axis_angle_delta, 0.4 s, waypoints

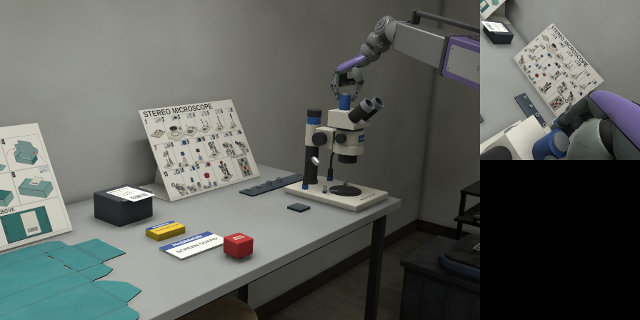R 656 -447 325, -1 1 -100, 99 16 -1, 28, tips 14 26 122, 24 70 123, 7 69 123, -8 31 75, -17 31 67. Base. Camera 62 1126 530, 51 -83 -24, -85 -53 3

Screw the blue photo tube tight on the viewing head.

position: 0.1 0.1 0.0; rotation: -0.03 -0.02 -1.00 16.2; gripper: 1.4; thumb: 0.2 0.7 -0.2; index: 0.0 -0.2 0.0; middle: 0.0 -0.6 -0.2; ring: 0.0 -0.2 -0.6; little: 0.1 0.0 -0.5
base: 0.0 0.0 0.0
